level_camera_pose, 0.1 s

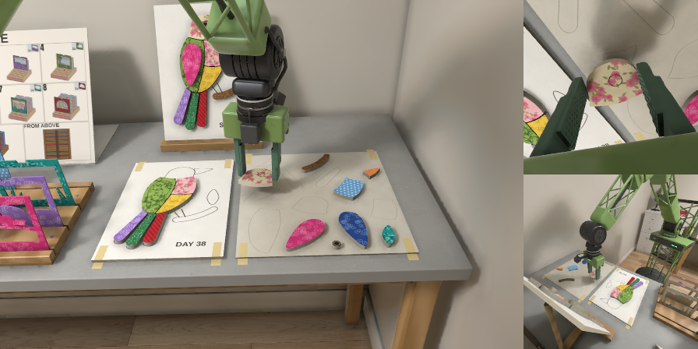R -25 462 688, 0 100 0, 96 0 -27, 57. Camera 503, -2 56 83, 100 4 0
R494616422500600500596500473057

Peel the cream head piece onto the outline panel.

R483616427500600500597500476051
